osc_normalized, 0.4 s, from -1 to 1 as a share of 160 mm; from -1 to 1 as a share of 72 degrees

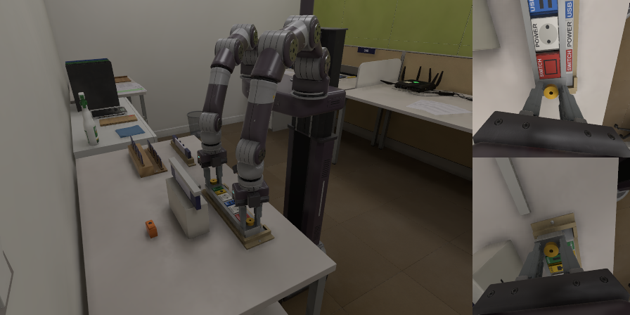R 427 134 62, 1 1 -100, -100 7 -1, 33. L 426 395 62, 0 0 -100, -96 26 0, 33. Base. Camera 774 973 606, -42 -79 -45, -88 47 -2

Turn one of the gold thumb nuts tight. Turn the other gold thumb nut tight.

[0.001, -0.002, 0.001, -0.004, -0.002, 0.697, 0.29, -0.006, 0.000, 0.001, -0.001, -0.003, 0.695, 0.30, 0.000, 0.000, 0.000]
